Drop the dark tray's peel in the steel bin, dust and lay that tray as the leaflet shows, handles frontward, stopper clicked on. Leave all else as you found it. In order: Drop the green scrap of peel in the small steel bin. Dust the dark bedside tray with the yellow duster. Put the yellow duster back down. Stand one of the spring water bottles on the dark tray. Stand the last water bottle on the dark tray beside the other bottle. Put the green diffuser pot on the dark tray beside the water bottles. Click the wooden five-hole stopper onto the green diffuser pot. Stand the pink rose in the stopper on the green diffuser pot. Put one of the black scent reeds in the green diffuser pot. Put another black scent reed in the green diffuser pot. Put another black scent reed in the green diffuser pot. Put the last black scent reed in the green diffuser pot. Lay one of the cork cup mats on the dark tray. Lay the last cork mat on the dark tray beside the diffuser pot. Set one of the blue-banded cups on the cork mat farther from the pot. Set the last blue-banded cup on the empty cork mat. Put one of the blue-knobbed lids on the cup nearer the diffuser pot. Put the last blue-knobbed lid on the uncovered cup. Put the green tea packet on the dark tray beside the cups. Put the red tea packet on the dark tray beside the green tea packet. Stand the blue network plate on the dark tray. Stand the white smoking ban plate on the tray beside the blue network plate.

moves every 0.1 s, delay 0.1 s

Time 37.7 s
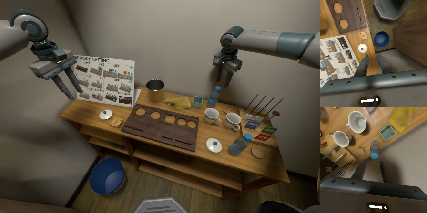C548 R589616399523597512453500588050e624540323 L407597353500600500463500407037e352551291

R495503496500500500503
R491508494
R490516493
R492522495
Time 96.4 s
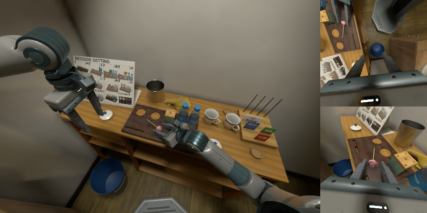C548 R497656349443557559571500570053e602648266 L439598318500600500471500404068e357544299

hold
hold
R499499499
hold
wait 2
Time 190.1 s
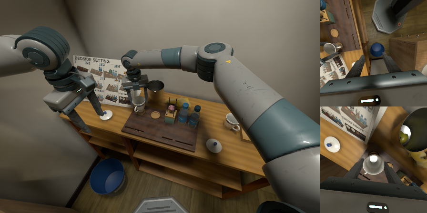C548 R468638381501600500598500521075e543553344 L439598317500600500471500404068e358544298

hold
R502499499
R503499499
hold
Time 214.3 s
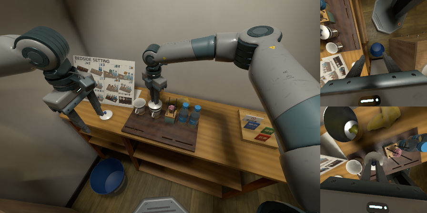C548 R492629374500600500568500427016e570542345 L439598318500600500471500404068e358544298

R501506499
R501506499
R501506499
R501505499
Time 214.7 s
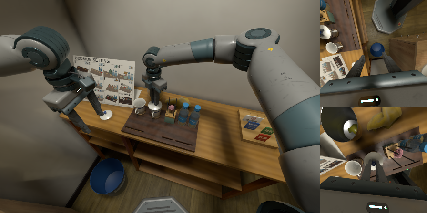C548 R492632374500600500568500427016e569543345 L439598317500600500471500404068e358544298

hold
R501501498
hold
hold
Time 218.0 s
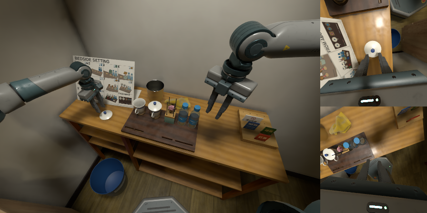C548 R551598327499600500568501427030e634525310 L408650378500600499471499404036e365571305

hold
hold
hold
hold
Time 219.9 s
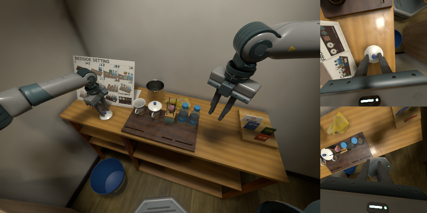C548 R553598326500600500568500427030e635525308 L412658378500600500471500404036e367575306

hold
hold
L500499499500500500477
hold
hold
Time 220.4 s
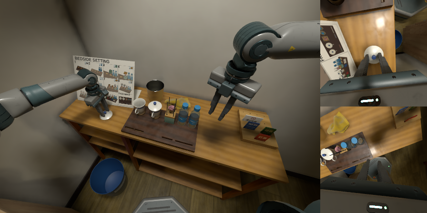C548 R553598326500600500568500427030e635525308 L412659378500600500471500404027e368576306

hold
L500497499
L501488499501500500496e500491503
L504477499e499486503
L513463500
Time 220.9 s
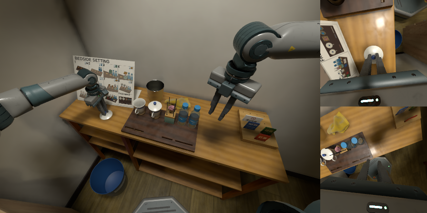C548 R553598326500600500568500427030e635525308 L412658378500600500471500404016e367575306

L524453500
L536449501
L545451502
L551455503
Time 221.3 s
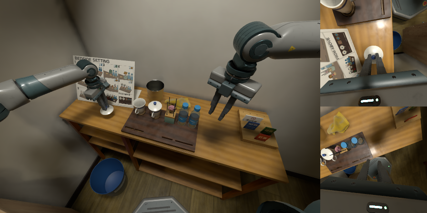C548 R553598326500600500568500427030e636525308 L419644378500600501471501404016e368569309

L554459503
L558463503e536484528
L559467502e540483529
L561471502
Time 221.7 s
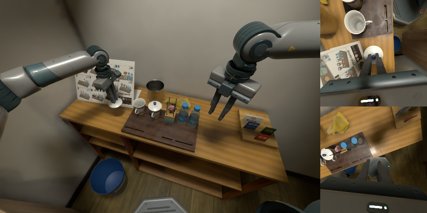C548 R553598326500600500568500427030e635525308 L434632379500600500471500404016e377563317

L562475502
L562485503
L558497503
L542510502
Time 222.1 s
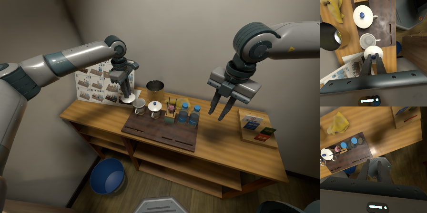C548 R553598326500600500568500427030e635525308 L454623380500600500471500404016e391559326

L525518500
L509516499
L502510498500500499500
hold
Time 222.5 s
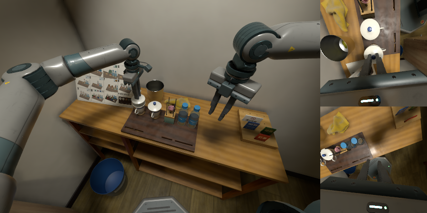C548 R553598326500600500568500427030e635525308 L468627381500600500471500404016e400562329

hold
hold
hold
hold
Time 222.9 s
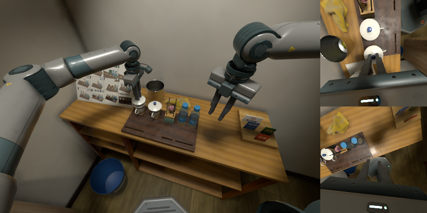C548 R553598326500600500568500427030e635525308 L468628381500600500471500404016e400563329

hold
L498499499
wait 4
L500501499e502498501
L500503499
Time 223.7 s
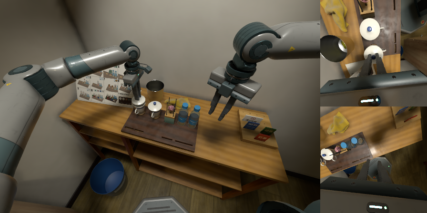C548 R553598326500600500568500427030e635525308 L468628381500600500471500404016e400563329

L500505499
L500506499
L500507498
L499507498
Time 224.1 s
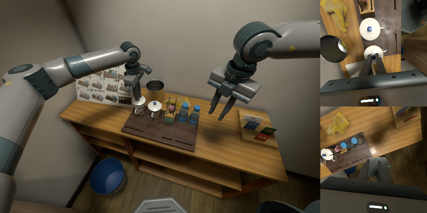C548 R553598326500600500568500427030e635525308 L468630381500600500471500404016e400563329

L499506499
L499506499
L499506499
hold
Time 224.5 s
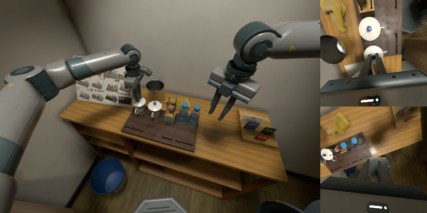C548 R553598326500600500568500427030e635525308 L468632381500600500471500404016e400564329

L499502499
hold
hold
L500500499500500500514
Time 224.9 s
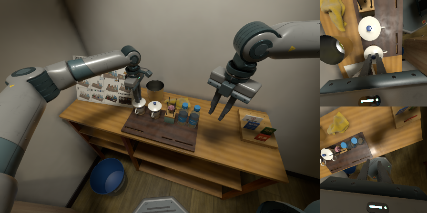C548 R553598326500600500568500427030e635525308 L468633381500600500471500404016e400565329

hold
hold
hold
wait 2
R509503500500494500494 L499489499
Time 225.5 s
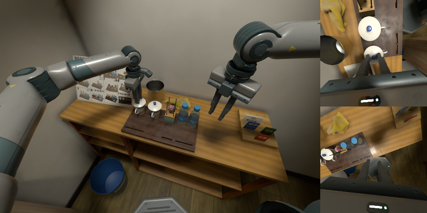C548 R553598326500600500568500427030e635525308 L468633381500600500471500404030e400565329

R521507502500488500500 L496479498
R537512504500479500500 L485468496
R549515506501472500500 L472463494
R556518507501467500500e537528457 L457464491
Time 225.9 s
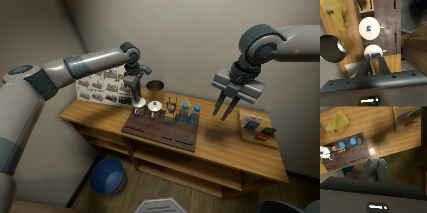C548 R557600327500600500574500433024e640529304 L467630381500600500471500404030e399562329

R559519508501465500500e533526455 L447469489
R560519508500464499500 L441474489
R560519508500463499500 L438478488e457487475
R561520508501463499500 L437481488
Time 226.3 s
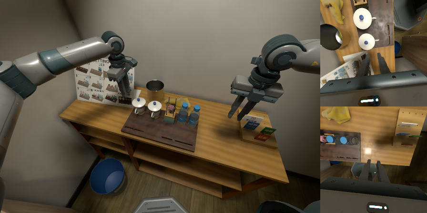C548 R577606330499600500595501469024e652538289 L451618378501600500471501404030e386557323

R561521508501462499500 L438481488
R560521507501463499500 L438481488
R560522508501463499500 L438481488
R559523508501463499500 L437481488
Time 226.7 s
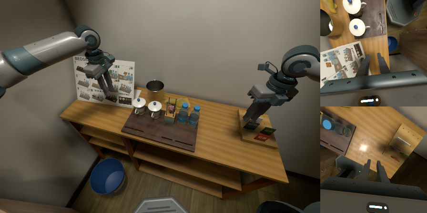C548 R598614333499600500599501511024e660546274 L430612375501600500471500404030e371554313

R559524508500463499500 L437481488e470490471
R558526508500463499500 L437481488e472490471
R558527508501463500500 L438481488e474490471
R557528507501462500500 L439482489
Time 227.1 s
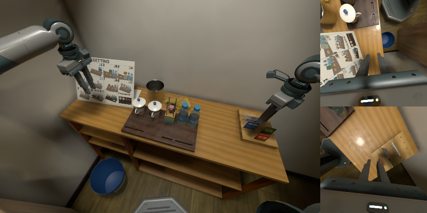C548 R615621336499600500588501547024e663551264 L412606372501600500471500404030e360551303

R557529507501463500500 L443482489
R555530507501463499500 L452486490
R553530507501465499500 L463489492500500501500
R544526506501471499500 L478493495
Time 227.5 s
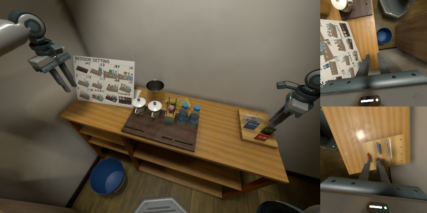C548 R637632339499600500557501582024e664553259 L391599368501600500471500404030e352549293

R534520504501478499500
R521512503501487499500
R510505501500493499500
L499499499
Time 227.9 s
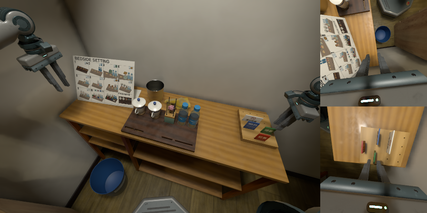C548 R650640341499600500532500595024e664554259 L385598367500600500471500404030e351548291

hold
hold
hold
hold
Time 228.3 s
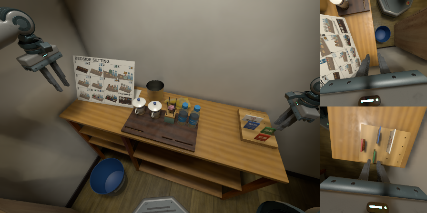C548 R651640341500600500529500596024e664554259 L385598367500600500471500404030e351548291

hold
hold
R498498499
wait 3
R494503501
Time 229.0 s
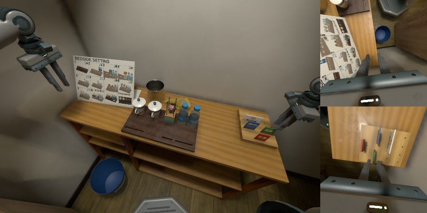C548 R650640341500600500529500596024e664554259 L385598367500600500471500404030e351548291

R489509502
R488518502
R490525501
R494526500
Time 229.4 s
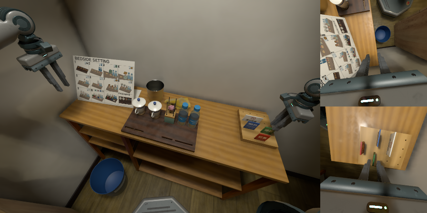C548 R648644342500600500529500596024e664554261 L385598367500600500471500404030e351548291

R497521500e499500510
R500513499e499499507
Re499498505
hold
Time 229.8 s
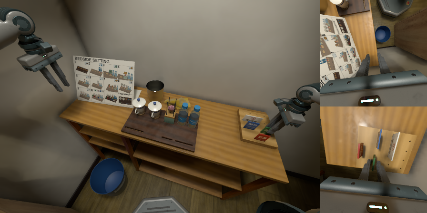C548 R647651343500600500529500596024e663555264 L385598367500600500471500404030e351548291

R499499499
hold
hold
R499499499500500500483
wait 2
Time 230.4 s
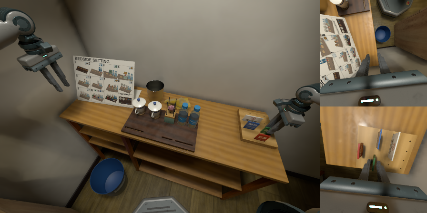C548 R647652343500600500529500596024e663555264 L385598367500600500471500404030e351548291

hold
R500492499
R500481499
R498466499
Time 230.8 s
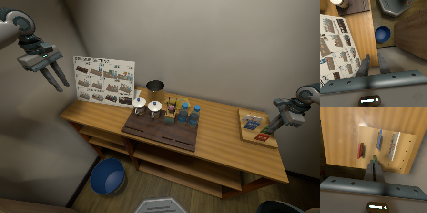C548 R647651342500600500529500596005e663555264 L385598367500600500471500404030e351548291

R496450498
R486445494
R471448489
R455461484
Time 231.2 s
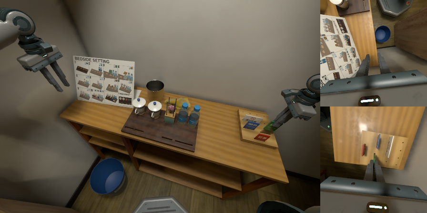C548 R644635342500600500529500596005e664554260 L385598367500600500471500404030e351548291

R443474481
R436486482500500500500
R432493485
R430497490e492491532 Le502500502
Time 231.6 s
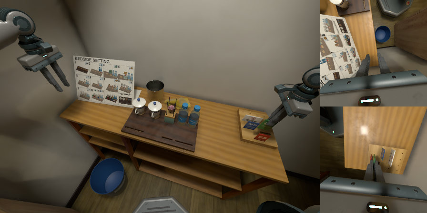C548 R629627337500600500529500596005e664553260 L385598367500600500471500404030e351548291

R428498495e489489541
R428499499e485487549
R429499501e480487555
R429500503
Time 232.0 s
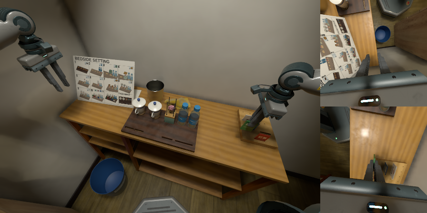C548 R602626335501600500530499596005e661549271 L385598367500600500471500404030e351548291

R429500504
R429501505
R430500506e461489563
R430500507
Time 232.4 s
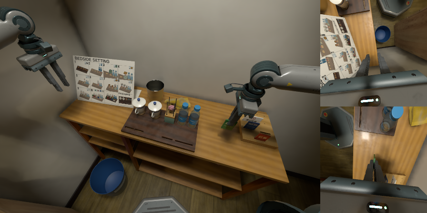C548 R582626337501600500530500596005e652546291 L385598367500600500471500404030e351548291

R430500507
R430500507
R430501507e443494556
R430501507
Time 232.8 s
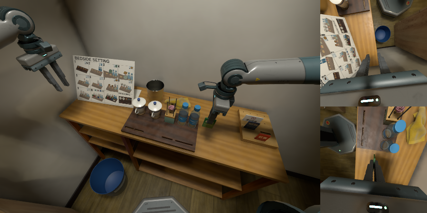C548 R559627339500600500530500596005e637542312 L385598367500600500471500404030e351548291

R430500507
R430500507
R430500506
R430501506e435500535
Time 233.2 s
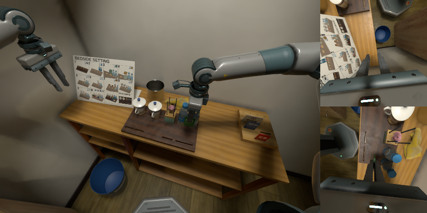C548 R532627342501600500530500596005e617541328 L385598367500600500471500404030e351548290

R430501506e432500531
R431500507e433500526
R431500507
R431500507
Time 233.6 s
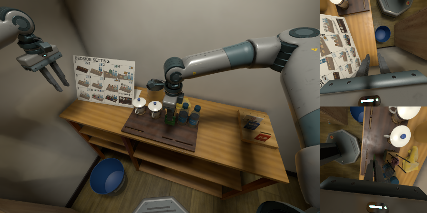C548 R509628345500600500530500596005e594541339 L385598367500600500471500404030e351548290

R431500507
R431501507
R432503507
R432506507
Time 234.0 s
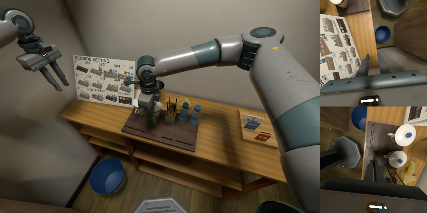C548 R486628348501600500530500596005e571542345 L386598367500600500471500404030e352548290

R433510507e432513500
R437519506e436518497
R444530505e441523494
R458536504 Le501500501
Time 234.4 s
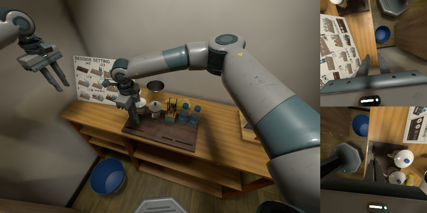C548 R464633350501600499530500596005e549547345 L386599367500600500471500404030e352548290

R475537503
R489527502
R497517500
hold
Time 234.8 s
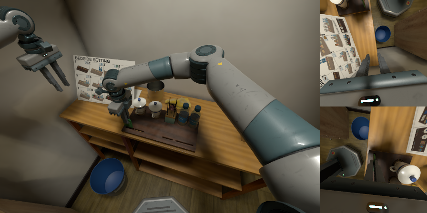C548 R455644351500600500530500596005e537554343 L386598367500600500471500404030e352547290

hold
hold
hold
hold
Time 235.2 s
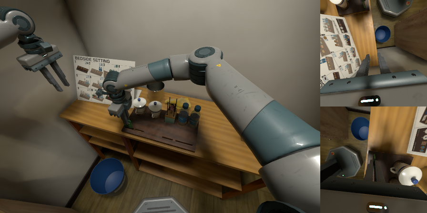C548 R454645351500600500529500596005e536555343 L386598367500600500471500404030e352547290

R502499499
R503499499
R504499499
hold
hold
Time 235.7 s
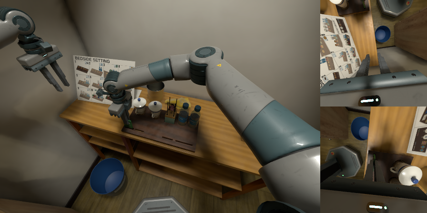C548 R455645351500600500529500596005e537555343 L386598367500600500471500404030e352547290

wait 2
R501500499
R501503499
R501505499
R501506499
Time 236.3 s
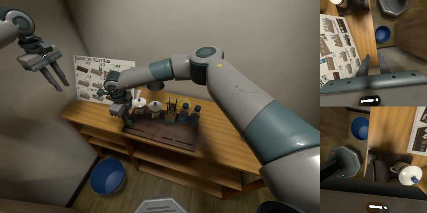C548 R455646351500600500529500596005e537556343 L386598367500600500471500404030e352547290

R501506499
R501506499
R501506499
R501506499
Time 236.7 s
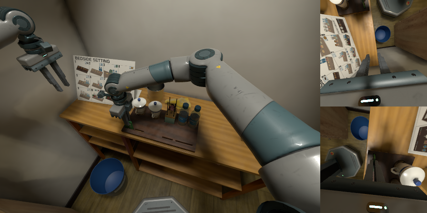C548 R455648351500600500529500596005e537557343 L386598367500600500471500404030e352547290

R501506499
R502505499
hold
hold
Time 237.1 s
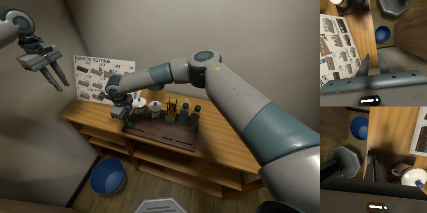C548 R455650351500600500529500596005e537559343 L386598367500600500471500404030e352547290

R502500499500500500513
L501499499
R501500499
hold
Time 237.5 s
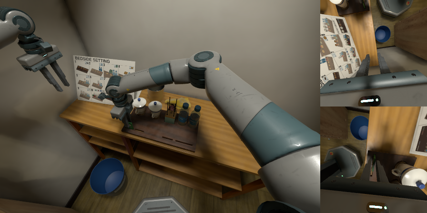C548 R455651351500600500529500596018e537559343 L386598367500600500471500404030e352548290

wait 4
R500499499
hold
hold
hold
